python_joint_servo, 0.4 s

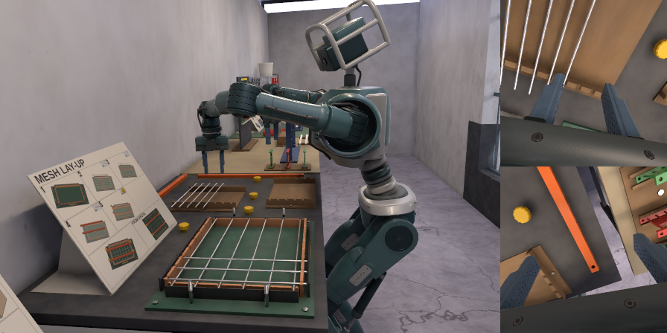R joints 109 82 -93 126 -78 102 -123, 329 -339 160, -1 -1 -100, -19 -98 1, 110. L joints 109 21 -108 86 108 -81 -21, 493 72 122, 0 0 -100, -99 -15 0, 44. Torso joints 316. Base. Camera 146 1391 436, 16 -96 -22, -99 -15 -5
right.servo_j([1.905, 1.428, -1.617, 2.201, -1.363, 1.779, -2.154])
right.gripper.move(0.110)
left.servo_j([1.896, 0.365, -1.886, 1.507, 1.890, -1.408, -0.358])
left.gripper.move(0.044)
torso.move(0.316)
base.move(0.000, 0.000, 0.000)

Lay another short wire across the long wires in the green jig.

right.servo_j([1.905, 1.428, -1.617, 2.201, -1.362, 1.779, -2.154])
left.servo_j([1.858, 0.206, -1.845, 1.322, 1.896, -1.438, -0.504])
